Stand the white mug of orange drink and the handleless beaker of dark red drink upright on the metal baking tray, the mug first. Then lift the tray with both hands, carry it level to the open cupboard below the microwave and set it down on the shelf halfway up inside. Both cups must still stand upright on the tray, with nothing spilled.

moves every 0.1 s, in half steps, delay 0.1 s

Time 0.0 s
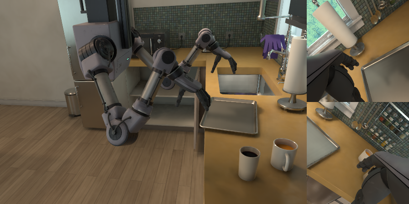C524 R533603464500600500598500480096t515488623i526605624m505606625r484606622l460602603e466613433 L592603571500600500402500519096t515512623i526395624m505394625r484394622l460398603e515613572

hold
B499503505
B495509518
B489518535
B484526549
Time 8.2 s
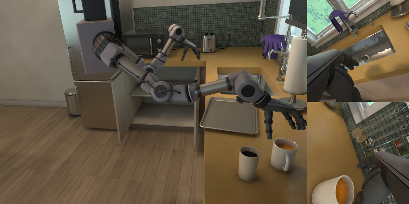C524 R612620435523591464595488530096t515489623i526604624m505605625r484605622l461600604e506592476 L558603652500600500401500483096t515512623i526395624m505394625r484394622l460398603e486613625

R507522490
R510538487
R508550486501500499500
R505554491
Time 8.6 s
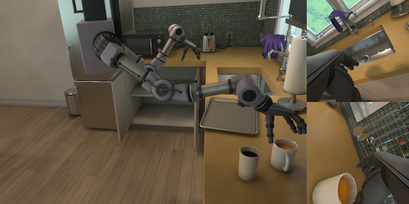C524 R613625433523591464595488530096t515489623i526604624m505605625r484605622l461600604e508590477 L558603652500600500401500483096t515512623i526395624m505394625r484394622l460398603e486613625

R503550494
R501542499
R500528500
R500514500
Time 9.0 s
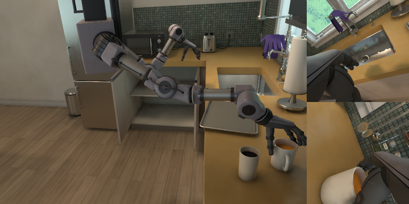C524 R614636431523591465595488530096t515489623i526604624m505605625r484605622l461600604e511588479 L558603652500600500401500483096t515512623i526395624m505394625r484394622l460398603e486613625

hold
hold
hold
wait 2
R500500497
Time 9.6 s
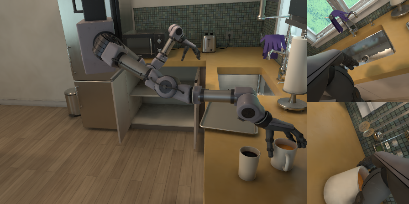C524 R614638432523591465595487530096t515489623i526604624m505605625r484605622l461600604e511588480 L558603652500600500401500483096t515512623i526395624m505394625r484394622l460398603e486613625

hold
hold
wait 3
Rt500506501i500495501m500499500r500499500l500498501
Rt500509501i499492501m500495500r500495500l501496502
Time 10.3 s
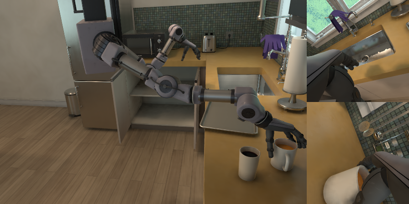C524 R614638431523591465595487530096t515489623i526604625m505605625r484605622l461600604e511588480 L558603652500600500401500483096t515512623i526395624m505394625r484394622l460398603e486613625

Rt500511501i499490501m500492500r501492500l501494503
Rt500511500i499490500m500490500r501490500l502493503
Rt500511500i499490500m500490500r501490500l502492503
Rt500501500i500496500m500489500r501490500l501493502
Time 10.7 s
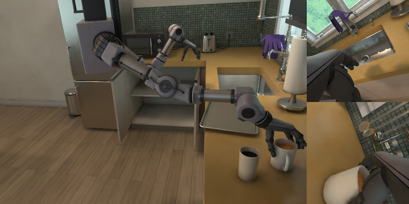C524 R614638431523591465595488530077t515502624i525592626m505596625r485595622l462592608e511588480 L558603652500600500401500483096t515512623i526395624m505394625r484394622l460398603e486613625

Rt500508500i500498500m500499500l501497501
Rt501522499i499491500m500499500r500497500
Rt502535496i499485500m500496500
Rt502538495i499481500m500492500
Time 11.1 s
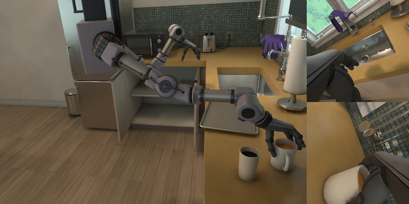C524 R614638431523591465595488530073t515504624i525592625m505593625r486587622l463588610e511588480 L558603652500600500401500483096t515512623i526395624m505394625r484394622l460398603e486613625

Rt503537494i498479499m500490499
R503490500r500495500l500499500
R501478501i498478499
R501458499
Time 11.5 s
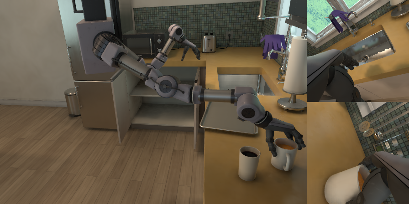C524 R614637431523591465595488530071t515506624i525592625m505593625r486587622l464587610e512588480 L558603652500600500401500483096t515512623i526395624m505394625r484394622l460398603e486613625

R501446496
R501450499
R501464501
R500480500
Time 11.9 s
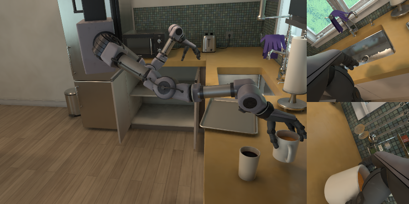C524 R614628431523591465595488530071t515506624i525592625m505593625r486587622l464586610e510589478 L558603652500600500401500483096t515512623i526395624m505394625r484394622l460398603e486613625

R501490499
hold
hold
hold
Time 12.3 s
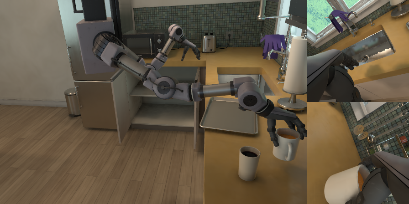C524 R614626431523591465595488530071t515506624i525592625m505593625r486586622l464586610e510588477 L558603652500600500401500483096t515512623i526395624m505394625r484394622l460398603e486613625

hold
hold
R504496498
hold
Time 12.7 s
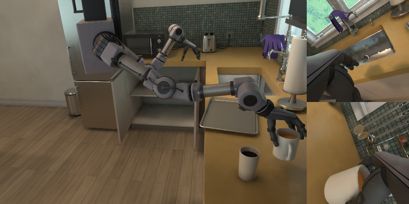C524 R614626431523591465595488530071t515506624i525592625m505593625r486586622l464586610e510588477 L558603652500600500401500483096t515512623i526395624m505394625r484394622l460398603e486613625

hold
R500496500
hold
R500496503500498500500
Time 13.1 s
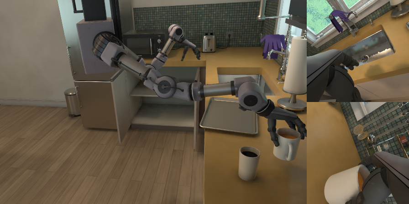C524 R614626431523591465595488530071t515506624i525592625m505593625r486586622l464586610e510588478 L558603652500600500401500483096t515512623i526395624m505394625r484394622l460398603e486613625

R500496511
R496496527500494500500
R495498548500488500500
R493498565500484500500
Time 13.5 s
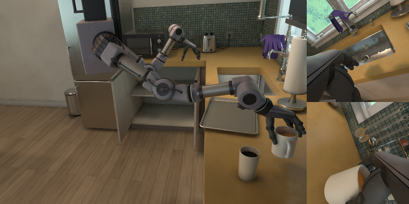C524 R613626436524591466593488534071t515506624i525592625m505593625r486586622l464586610e509590478 L558603652500600500401500483096t515512623i526395624m505394625r484394622l460398603e486613625

R492498584500482500500
R491498599500478500500
R488498605500476500500
R488498602500476500500
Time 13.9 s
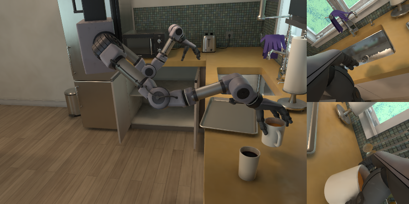C524 R611627455529591469587488547071t515506624i525592625m505593625r486586622l464586610e503600479 L558603652500600500401500483096t515512623i526395624m505394625r484394622l460398603e486613625

R491498605500476500500
R491498605501476501500
R491496605503476500500
R490498604501476499500
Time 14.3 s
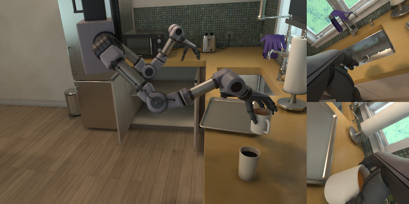C524 R609627479534591475577488562071t515506624i525592625m505593625r486586622l464586610e500608486 L558603652500600500401500483096t515512623i526395624m505394625r484394622l460398603e486613625

R490498604500476500500
R490498604501476501500
R490496606500476500500t503535494
R490496604500476500500
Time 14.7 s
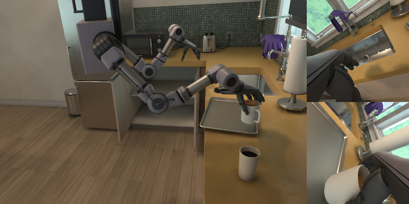C524 R607627502538590482564488576071t515506624i525592625m505593625r486586622l464586610e500613496 L558603652500600500401500483096t515512623i526395624m505394625r484394622l460398603e486613625

R491498605500476500500
R491498605500476500500
R490496604501476501500
R490496604503476500500
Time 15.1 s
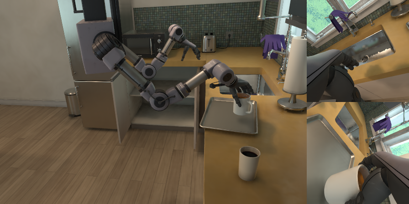C524 R604627526541590489549488586071t516506624i525592625m505593625r486586622l464586610e501616510 L558603652500600500401500483096t515512623i526395624m505394625r484394622l460398603e486613625

R491498599501476499500
R491504591500478500500
R495512572500484500500
R497522547500490500500
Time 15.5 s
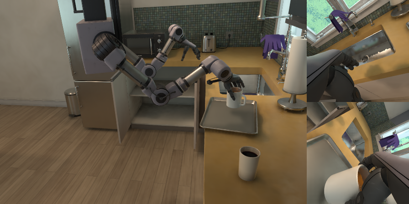C524 R602629547542591496534488593071t516506624i525592625m505593625r486586622l464586610e502615525 L558603652500600500401500483096t515512623i526395624m505394625r484394622l460398603e486613625

R496532521t501535494r500496500
R499530504
R501522499
R501510499
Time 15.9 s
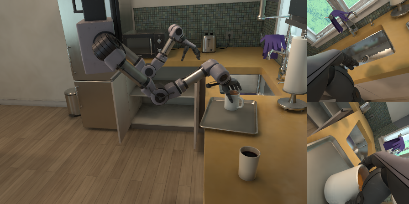C524 R602635552542591497531488594071t516506624i525592625m505593625r486586622l464586610e500616529 L558603652500600500401500483096t515512623i526395624m505394625r484394622l460398603e486613625

hold
hold
hold
R503500500t501528497i499483500m500492500r500497500
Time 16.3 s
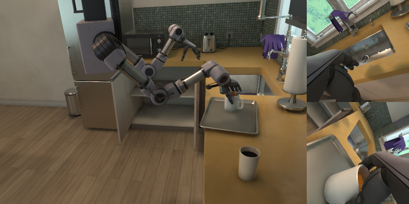C524 R602637552542591497531488594071t516506624i525592625m505593625r486586622l464586610e500616528 L558603652500600500401500483096t515512623i526395624m505394625r484394622l460398603e486613625

Rt500511500i500493501m500497500r500499500
R500496500t500499500i500501500m500501500r500501500
Rl500501500
Ri500501500m500501500r500501500l500502500
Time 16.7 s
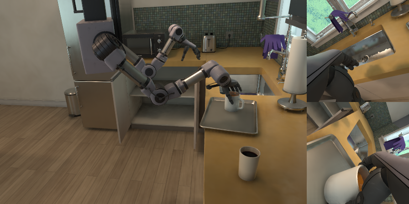C524 R602636552542591497531488594075t515504624i525593625m505594625r486587622l464587610e500616528 L558603652500600500401500483096t515512623i526395624m505394625r484394622l460398603e486613625

Rt501500500m500501500r500501500
Rt500498500i500502500m500502500r500503500l500502499
Rt500494500i501506500m500506500r499508500l499506498
Rt500490500i501507500m500510500r499512499
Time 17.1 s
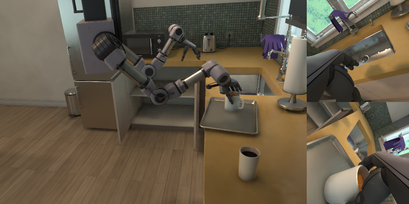C524 R602636552542591497531488594079t516502624i525596625m505596625r485590622l463588610e500616528 L558603652500600500401500483096t515512623i526395624m505394625r484394622l460398603e486613625

Rt500490500i501508500m500511500r499511499l498507497
Rt500493499i501505499m500506500r499508500l498508497
Ri501505498m500501500r500503500
hold
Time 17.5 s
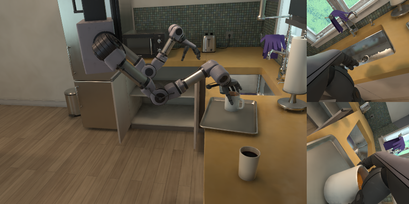C524 R602636552542590498531488594096t515491624i526606624m505607626r484604622l462596606e500616528 L558603652500600500401500483096t515512623i526395624m505394625r484394622l460398603e486613625

Rm500498500
R499500499m500498499
R499490499m500497500
R501474499
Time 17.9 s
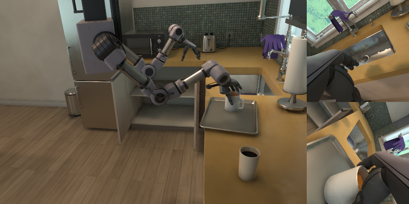C524 R602636552542591498531488594096t515490623i526606624m505605625r484603621l461598605e500616528 L558603652500600500401500483096t515512623i526395624m505394625r484394622l460398603e486613625

R501448499
R501428499i500501499
R497432483506510500500i500500501
R492448465510522498500
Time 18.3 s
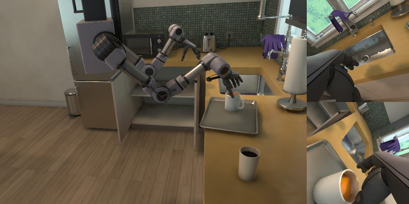C524 R602624551543590498532487594096t515490623i526604625m505603625r484603621l461598605e502614529 L558602652500600500401500483096t515512623i526395624m505394625r484394622l460398603e486613625

R488470449513528498500i500499500
R487490444514532497500
R487498444515534495500
R487500444514532497500
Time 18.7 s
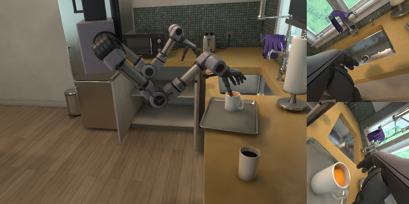C524 R599618540544590497552478582096t515490623i526603625m505603625r484603621l461598605e499618522 L558603652500600500401500483096t515512623i526395624m505394625r484394622l460398603e486613625

R489502442514532497500
R489502442514534497500
R487502444514534497500
R486500442514534497500
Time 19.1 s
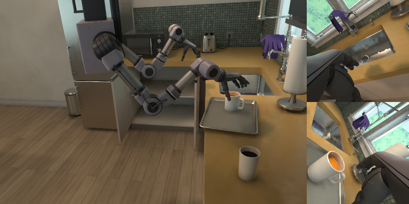C524 R597618527545589496570468563096t515490623i526603625m505603625r484603621l461598605e492623513 L558603652500600500401500483096t515512623i526395624m505394625r484394622l460398603e486613625

R487500444514532497500
R489500445514532497500
R487502444514534497500
R489500442514534497500
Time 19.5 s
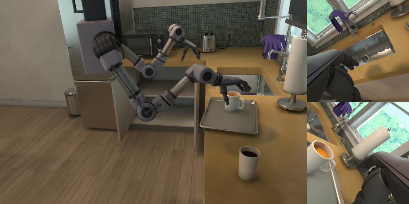C524 R594618514546589494582460540096t515490623i526603625m505603625r484603621l461598605e485626505 L558603652500600500401500483096t515512623i526395624m505394625r484394622l460398603e486613625

R489500445514532497500
R487500444514534497500
R487500444514534497500
R487500444514534497500
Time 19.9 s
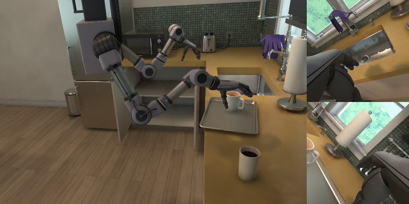C524 R591618502546588493588455512096t515490623i526603625m505603625r484603621l461598605e479628498 L558603652500600500401500483096t515512623i526395624m505394625r484394622l460398603e486613625

R489500442514534497500
R489500445514534497500
R487502444514534497500
R487502444514534497500
